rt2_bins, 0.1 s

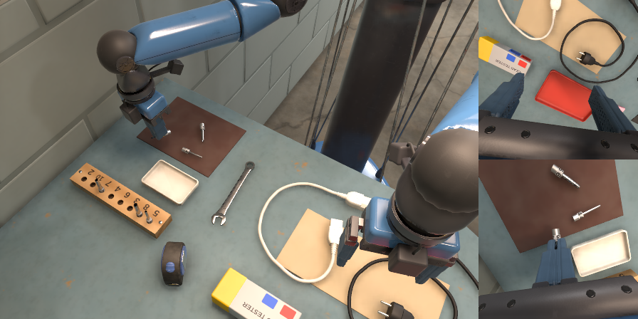R 297 -480 70, -6 13 -99, 49 87 9, 2. L 562 -41 229, 0 0 -100, 0 100 0, 94. Base. Camera 799 -189 745, -57 -12 -82, -23 97 1

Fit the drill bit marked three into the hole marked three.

0 135 128 129 123 115 132 255 128 128 128 128 128 128 0 128 128 128
